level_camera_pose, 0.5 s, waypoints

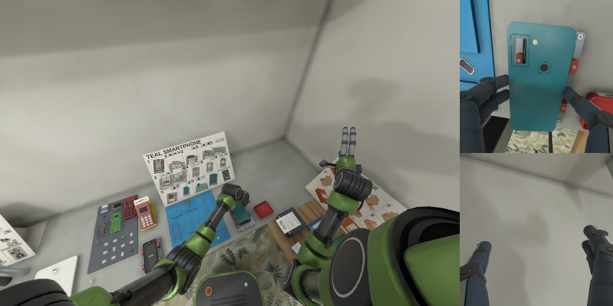R 469 433 456, 34 -19 92, -33 -94 -8, 126, tips 0 -75 146, 12 74 147, -12 74 147. L 48 892 380, -11 99 -5, 90 12 42, 72, tips 0 45 145, 12 -43 145, -12 -43 145. Base. Camera 1707, 0 73 68, 100 0 0
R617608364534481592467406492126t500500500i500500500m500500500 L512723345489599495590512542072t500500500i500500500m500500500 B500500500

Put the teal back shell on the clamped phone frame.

R617608364534480592466406492126 L515724344489599495590512541057t500489499i500508499m500508499
